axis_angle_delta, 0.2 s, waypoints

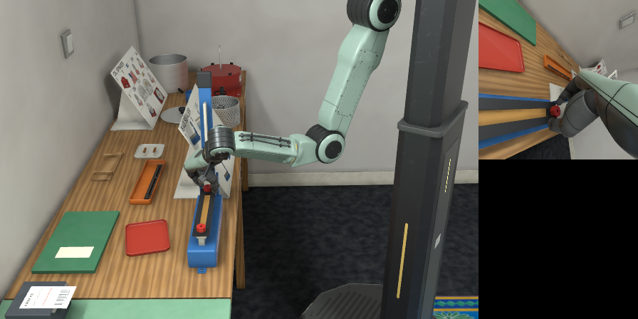R 449 348 116, 2 -38 -93, 100 -5 4, 21, tips 19 27 148, 20 83 149, 8 51 82, -14 49 75. Base. Camera -492 1414 941, 54 -71 -46, -81 -59 -4

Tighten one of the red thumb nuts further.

position: 0.0 0.0 0.0; rotation: 0.00 0.02 1.00 2.5; gripper: 2.3; thumb: 0.0 -0.1 0.1; index: 0.0 0.0 0.0; middle: 0.0 0.1 0.6; ring: 0.0 0.0 0.4
base: 0.0 0.0 0.0
